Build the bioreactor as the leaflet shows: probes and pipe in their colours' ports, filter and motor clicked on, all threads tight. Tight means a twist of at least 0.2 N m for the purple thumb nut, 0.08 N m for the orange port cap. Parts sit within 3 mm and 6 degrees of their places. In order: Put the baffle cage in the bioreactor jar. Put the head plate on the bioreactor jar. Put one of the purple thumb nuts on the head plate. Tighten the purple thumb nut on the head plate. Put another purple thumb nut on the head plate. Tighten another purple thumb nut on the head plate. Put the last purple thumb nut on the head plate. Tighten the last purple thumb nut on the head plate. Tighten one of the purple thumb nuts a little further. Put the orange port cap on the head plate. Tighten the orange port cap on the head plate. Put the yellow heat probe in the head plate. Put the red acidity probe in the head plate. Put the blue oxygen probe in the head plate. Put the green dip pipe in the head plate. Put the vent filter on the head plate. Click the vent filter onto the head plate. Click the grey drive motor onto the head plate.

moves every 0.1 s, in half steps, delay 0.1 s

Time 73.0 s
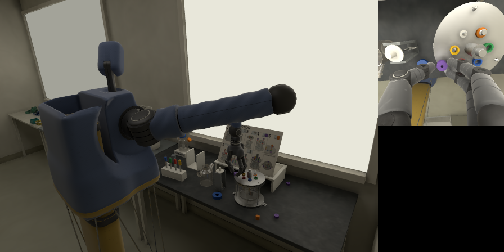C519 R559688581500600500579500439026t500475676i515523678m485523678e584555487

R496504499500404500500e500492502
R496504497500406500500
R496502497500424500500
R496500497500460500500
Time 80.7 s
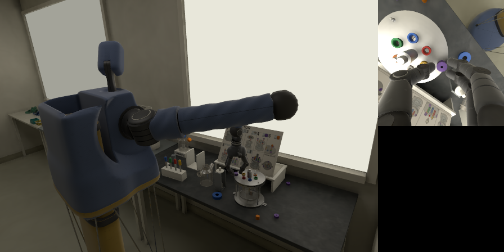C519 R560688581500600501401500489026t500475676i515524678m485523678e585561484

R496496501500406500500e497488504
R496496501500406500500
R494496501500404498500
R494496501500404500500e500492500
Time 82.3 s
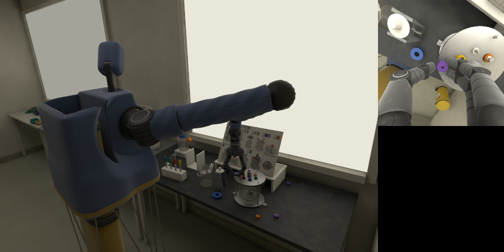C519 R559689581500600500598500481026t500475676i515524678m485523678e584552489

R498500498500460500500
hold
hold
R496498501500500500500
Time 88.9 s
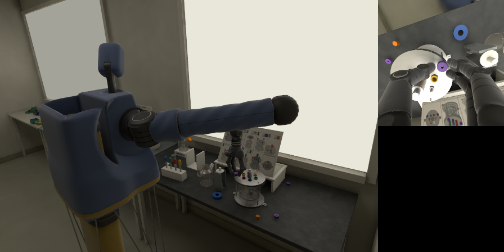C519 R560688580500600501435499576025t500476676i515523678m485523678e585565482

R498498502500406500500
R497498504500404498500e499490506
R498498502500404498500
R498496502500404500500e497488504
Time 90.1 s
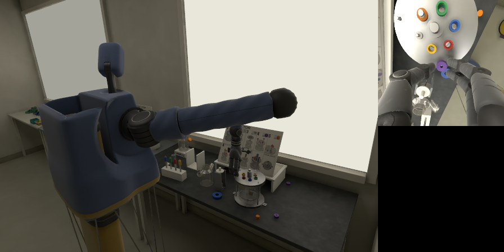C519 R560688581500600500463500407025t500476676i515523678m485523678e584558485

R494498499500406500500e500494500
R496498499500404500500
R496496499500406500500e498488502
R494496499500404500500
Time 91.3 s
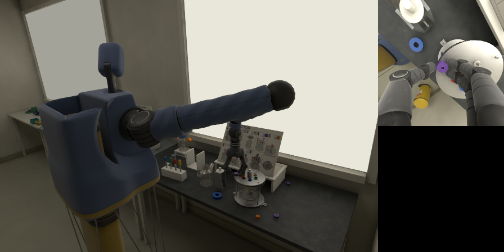C519 R559690580500600500599500514025t500476676i515523678m485523678e583552489

R496496499
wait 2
Rt500503500i500496500m500495499
Rt500504500i500495500m500494499
hold
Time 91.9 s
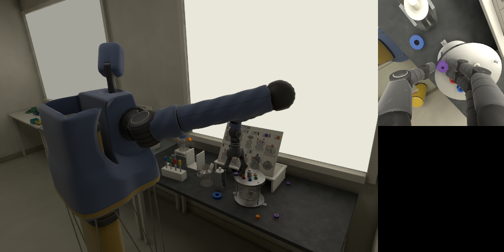C519 R559690580500600500598500517024t500476676i515523678m485523678e583552488

Rt500504500i500499500m500495500
Rt500504501i500501500
Rt500501500i500498500m500499500
Rt500503498i500494498m500498498
Rt500507496i500491497m500495497
R498498502500506500500t500508496i500491497m500493497
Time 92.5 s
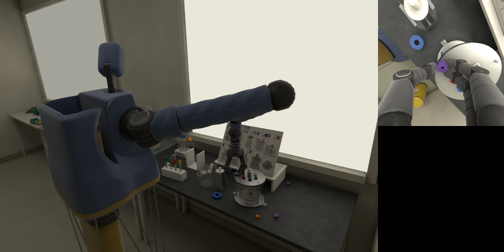C519 R559690580500600500599500517017t500480677i515521678m485518678e583552488

R496498501500540500500t500506498i500493498m500495499
R495498503500578500500t500505499i500495499m500497500e503510496
R497498504500594500500t500505498i500494498m500496499
R497498504500598500500t500507498m500495498
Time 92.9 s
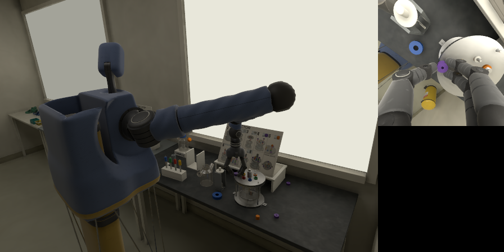C519 R559690580500600500599500488015t500481676i515519678m485517677e584553488

R497498504500598498500t500508497i500493498e503516492
R497498504500598498500m500495498
R499498504500598500500e503516494
R500498502500598500500
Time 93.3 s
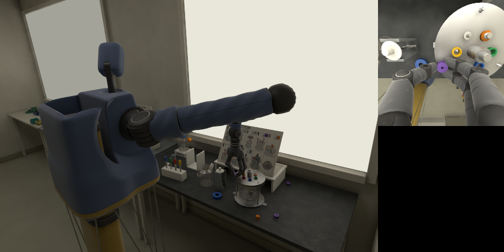C519 R559690581500600500566500425014t500481676i515519678m485516677e584556488

R500498502500600498500e501512492
R500498500500600498500
R500498500500598500500
R500498500500598500500e503516490
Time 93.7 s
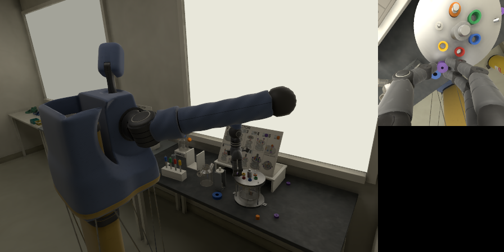C519 R559690581501600500498500400014t500481676i515519678m485516677e584558487

R500498498500596500500
R500498498500598500500e500510490
R498498498500598500500
R499498496500598498500
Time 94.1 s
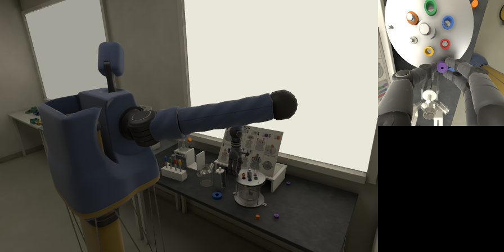C519 R560690581500600501425500433014t500481676i515518678m485516677e585562485

R499498496500596498500e501514492
R497498495500598500500
R497498495500600500500e501512492
R497498495500598500500
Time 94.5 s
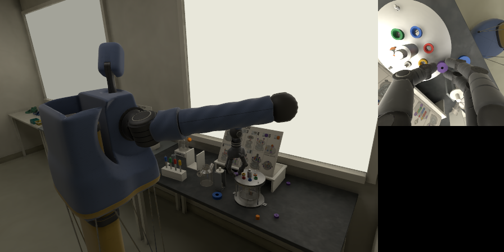C519 R560690581501600501400501491014t500481676i515518678m485516677e585564484

R495498495500596500500
R495498495500596500500e499512492
R495498495500598500500
R492498497500598500500
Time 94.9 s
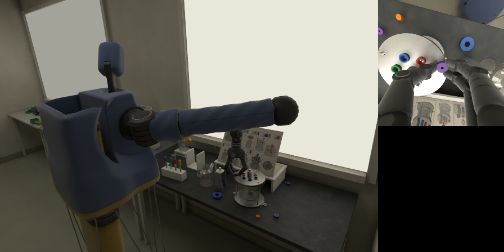C519 R561690580501600501419500559014t500481676i515518678m485516677e585566482

R492498497500594500500e501510496
R492498497500592500500e501506496
R492498499500594500500e501510496
R492498499500594500500e499512494
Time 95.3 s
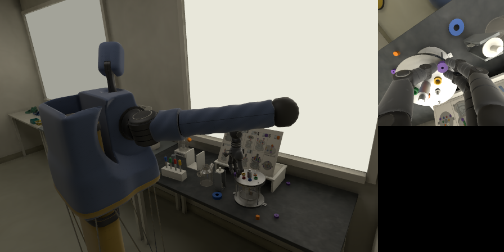C519 R560690580501600501478499598014t500481676i515518678m485516677e585567482

R492498499500594500500e499514496
R492498501500592500500e501514496
R492498501500594500500e501512496
R492498501500594500500e501512496
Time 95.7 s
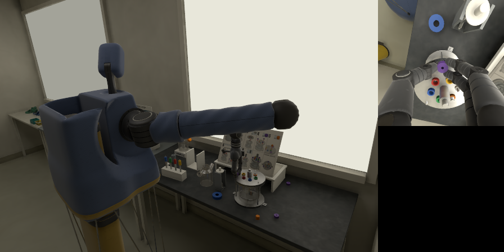C519 R560690580501600501547499588014t500481676i515519678m485517677e585570481

R494498501500576500500e501512496
R494498501500540500500
hold
hold
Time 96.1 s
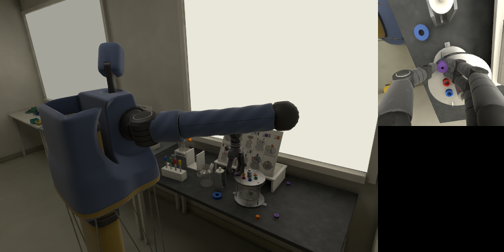C519 R559690580501600501585499553014t500481676i515519678m485517677e586571481

R498498500500500500500
hold
hold
hold
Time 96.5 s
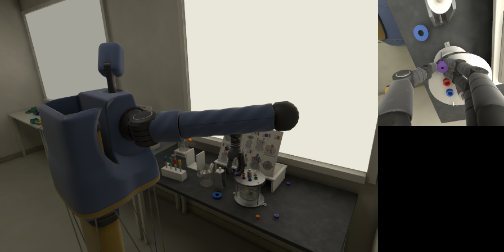C519 R559690580501600501585499552014t500481676i515519678m485516677e585571481

R498498500500500500500
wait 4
R496498501t500504499i500496499m500497500
R496496501500496500500t500501500i500499500m500499500
R496494501500486500500t500498500i500502500m500501500
R496492499500474500500t500497500i500503500m500503500
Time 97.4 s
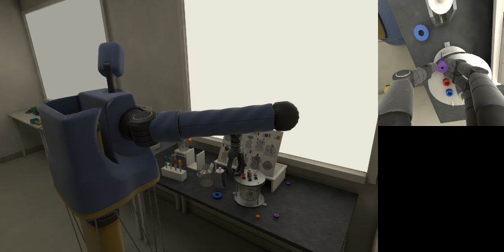C519 R559690580500600501583499556016t500480676i515520678m485517678e585571481

R496490499500446500500t500497500i500503500m500504500
R498488500498420500500t500498500e501490496
R498490500498408500500m500502499e500486500
R498492500500406500500e499488496
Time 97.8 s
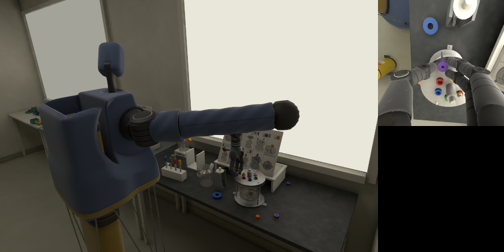C519 R559688580500600500544499590022t500477676i515523679m485521678e585569481

R498496498500406500500t500499500m500501500e497494493
R500496500500406500500m500502501
R500498502500406500500t500499500
R500496502500408500500e500492500
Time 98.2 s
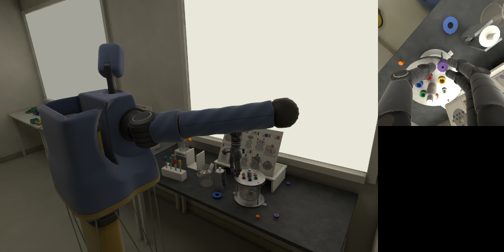C519 R560688580500600501483499599024t500476676i515523678m485522678e585568481

R498500500500406500500t500499500
R498502502500406500500
R498506502500406500500m500501500e499496504
R500504502500408500500
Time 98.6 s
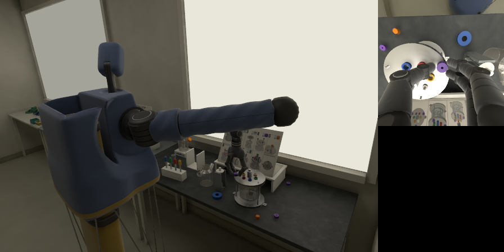C519 R560689580500600501424499565025t500476676i515523678m485523678e585567481

R500504502500408500500
R498502502500436498500
R498498502500476498500
hold
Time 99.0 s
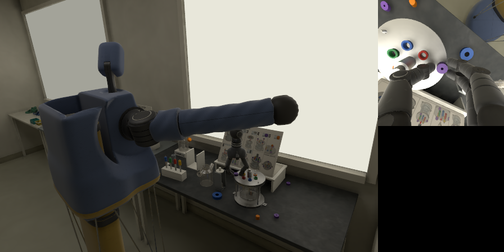C519 R560690580500600501401500516025t500475676i515523678m485523678e585565483

hold
Rt500504500i500494499m500495500
hold
Rt500504500
Rt500504500i500495500m500499500
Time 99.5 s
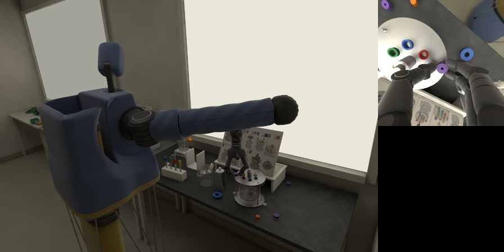C519 R560690580500600501401500516018t500479676i515519678m485520678e585565483

Rt500499500i500500501
R496498499t500503499i500497499m500496499
Rt500507498i500495498m500493498
Rt500508497i500494497
R498496500500514500500t500508497i500494498m500493498e498498498
R496496499500552500500t500508497i500494498
R496496499500584500500m500493498
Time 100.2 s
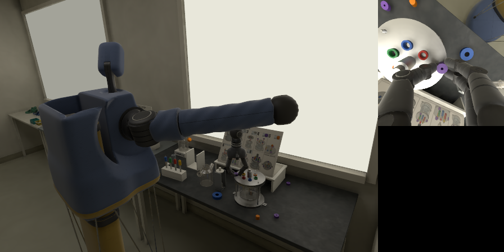C519 R560690580500600501402500520015t500481676i515517678m485519678e585565483

R496496497500596500500t500509497i500493498e499512494
R496496497500598500500m500493498
R496496499500598500500e501510494
R494498499500594500500m500492497
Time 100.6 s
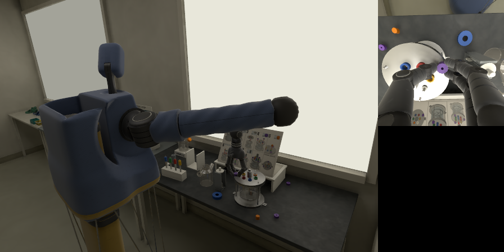C519 R560690580500600501436500577014t500481676i515517678m485518678e585567482

R494498499500594500500
R496496499500594500500e499510494
R496498499498594500500
R494498499498592498500
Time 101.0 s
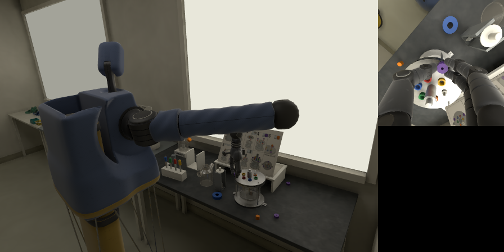C519 R560690580500600501502499600014t500481676i515517678m485518678e585569481

R494496499500594498500e499510494
R496498499500592500500
R496498499500594500500e501510494
R496496499500568500500
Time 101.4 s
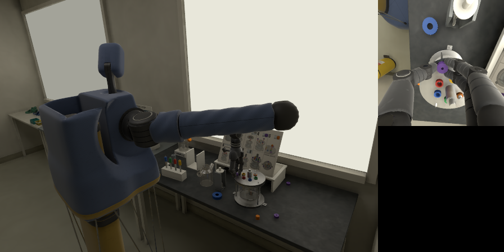C519 R559690580500600501572500570014t500481676i515517678m485518678e586571481

R496498499500528500500
hold
hold
Rt500507497m500494498
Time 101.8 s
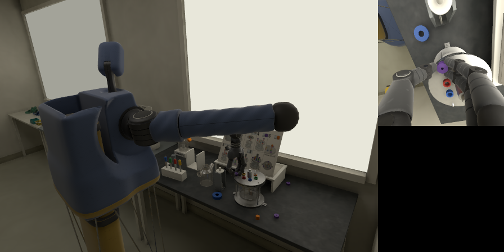C519 R559690580500600501585500553014t500481676i515517678m485518678e586572481

Rt500503499i500497499m500497499
Rt500499500i500501500m500501500
Rt500498500i500502500m500502500
Rt500497500i500503500m500503500
Rt500496500i500504500m500504500
Rt500493500i500509500m500508500
Rt500494500i500510500
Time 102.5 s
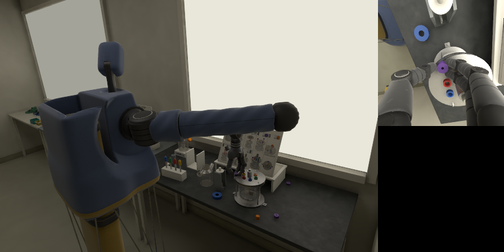C519 R559690580500600501585500553020t500478676i515520678m485521678e586572481

Ri500510500
Rt500498500
Ri500501500
R498484500i500498500e496482499
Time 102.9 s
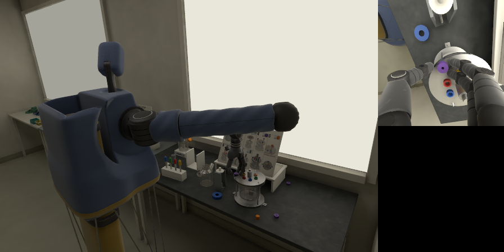C519 R559690580500600501585500553034t500472676i515531678m485526678e586572481

R498464502i500497500m500503501e494454499
R511442510500476500500m500501500e494450501
R528428518498440500500e495452505
R546438519496422499500e497464508
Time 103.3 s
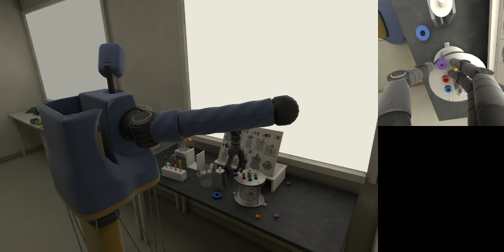C519 R561682581500600501577500564034t500471676i515528678m485528678e584561482

R562452518496418499500e495468505
R571464515498418500500e495480503
R571476509498420500500e500502500
R570486503498424498500e501502496
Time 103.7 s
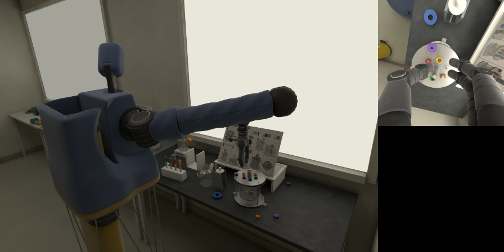C519 R573673584501600499534501594034t500471676i515528678m485528678e584557483

R571498499499426496500
R571506497499422496500
R572512495499420496500
R572520493501422496500e500504498
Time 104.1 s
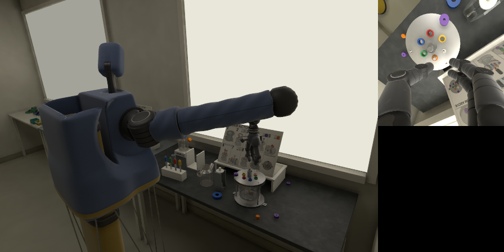C519 R589673585502600499477502597034t500471676i515528678m485528678e584557482

R570524494501424496500e500502498
R568528494501422496500e502508502
R567534496501420496500e502510500
R565536498503420496500
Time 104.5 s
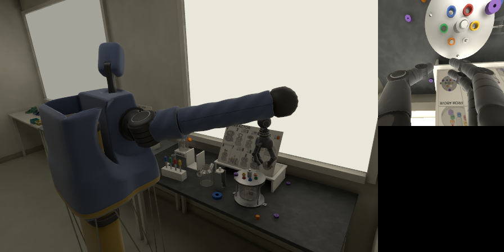C519 R605679583504600500427503568034t500471676i515528678m485528678e584557482

R567538500503418496500
R566540502503418496500
R566542506503418496500e505512523
R565544514505418497500e506512539
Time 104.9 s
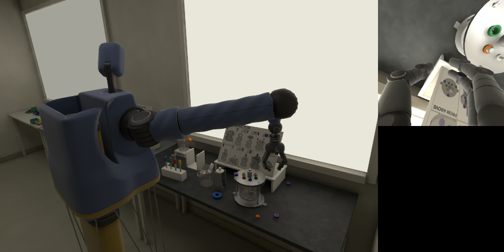C519 R621688584504600504401504516034t500471676i515528678m485528678e585560485

R564542520505416497500e507512550
R563544526505414497500e507516562
R562544534505414497500
R560542542505416497500
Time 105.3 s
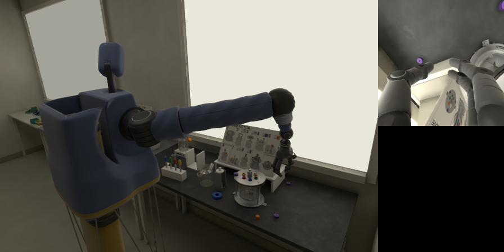C519 R635698588501600508411505454034t500471676i515528678m485528678e586561495

R557538551505436497500e504548594
R548534554502464498500e502566581
R537528550502486498500e499574573
R525524546500496498500e499572562
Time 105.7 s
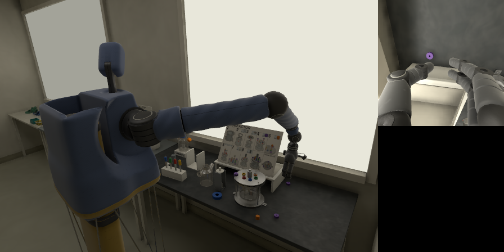C519 R648707598497599510441507419034t500471676i515528678m485528678e586569513

R515520537e499564548
R507520523e499558536
R500510510
hold
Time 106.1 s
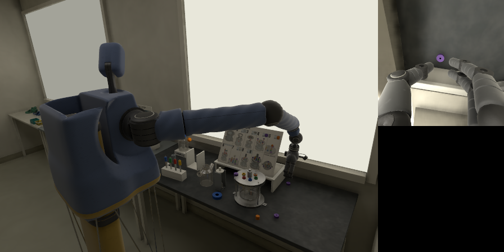C519 R653712606497599510443507418034t500471676i515528678m485528678e586581522

hold
hold
hold
R498514502
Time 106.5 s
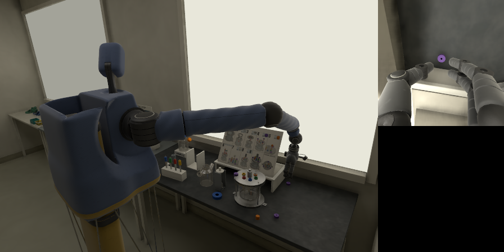C519 R653713606498599510443507418034t500471676i515528678m485528678e586582522

R497532504
R497546506
R497550506
R495548503
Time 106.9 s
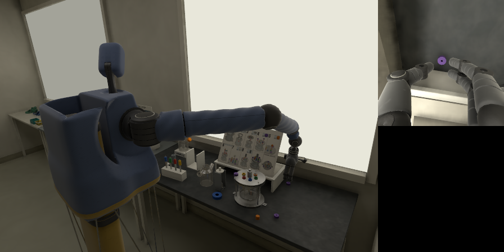C519 R653719607497599510443507418034t500471676i515528678m485528678e585586525

R495538503
R495526503
R496516501
R496506499
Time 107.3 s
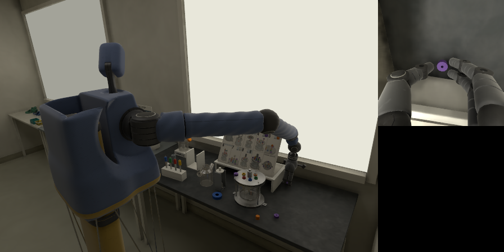C519 R653729608497599510443507418034t500471676i515528678m485528678e584592528

hold
hold
Rt500504500i500496500m500496500
hold
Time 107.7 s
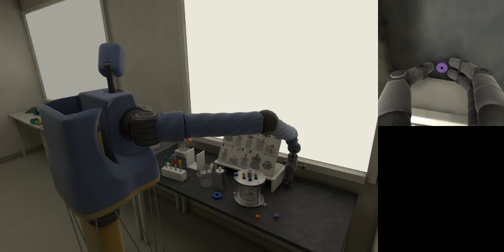C519 R653730608498599510442507419034t500471676i515528678m485528678e584593528

Rt500504500m500496500
Rt500504500i500496500m500496500
Rt500504500m500496500
Rt500504500i500497500m500496500
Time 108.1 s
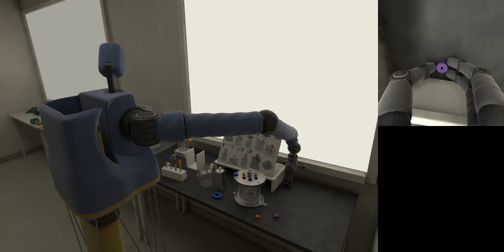C519 R653730608498599510442507419024t500477676i515523677m485523678e584593529

Rt500504500i500497501m500496500
Rt500504500i500497501m500496500
Rt500499500i500497501m500501500
Rt500501500i500499500m500499500
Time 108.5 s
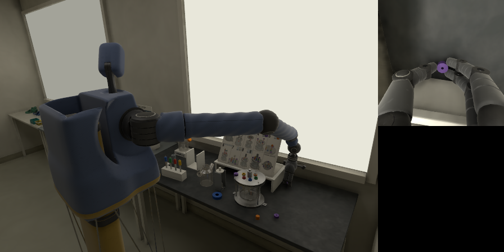C519 R653730608498599510442507419018t500480677i515521678m485520678e584593528

Rt500505498i500498499m500496499
Rt500510497i500496498m500493498
R496488499t500510496i500494498m500492497
R496468499i500494498
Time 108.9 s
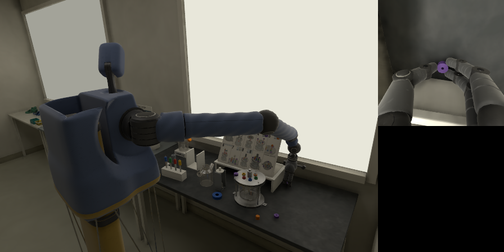C519 R653730608498599510442507418016t500481676i515520677m485520678e584593529

R488444486t500508497i500493498m500492497
R475430464
R464424446
R456426433
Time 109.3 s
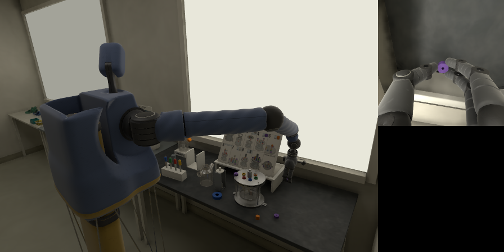C519 R650718603498599510442508419015t500482676i515520677m485519678e586586519

R448430427
R444432427e498456405
R440434430500476502500e494454418
R435436434499434504500e491452436
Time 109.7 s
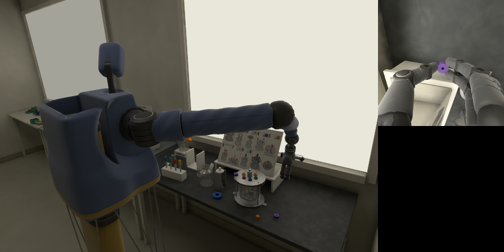C519 R639704588499599511444508418015t500482676i515519677m485519678e587574495

R429438435497404504500e488444446
R426440438498396502500e487444455
R422442444498394502500e486446461
R415444447497394504500e485446467
